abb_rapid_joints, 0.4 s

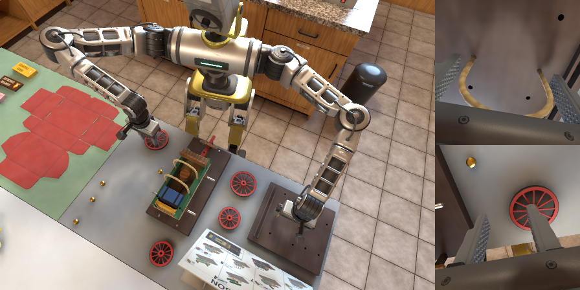R joints 116 54 -125 133 -88 70 88, 320 -199 133, 0 0 -100, -24 -97 0, 46. L joints 89 58 -113 78 -85 66 6, 480 391 34, 0 0 -100, -24 -97 0, 108. Torso joints 383. Base. Camera 721 146 953, -47 -9 -88, -22 97 2
T_ROB_R: MoveAbsJ [115.8,54.2,-125.2,132.8,-88.2,69.8,87.7], vmax, fine, tool0;
T_ROB_R: g_MoveTo 45.8;
T_ROB_L: MoveAbsJ [88.8,57.6,-113.1,78.4,-85.4,66.1,6.1], vmax, fine, tool0;
T_ROB_L: g_MoveTo 107.8;
Set_torso [382.9];
Set_base [0.0,0.0,0.0];

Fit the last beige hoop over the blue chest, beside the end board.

T_ROB_L: MoveAbsJ [88.9,57.7,-113.1,78.6,-85.4,66.2,6.1], vmax, fine, tool0;
T_ROB_L: g_MoveTo 84.8;
Set_base [0.0,0.1,0.0];
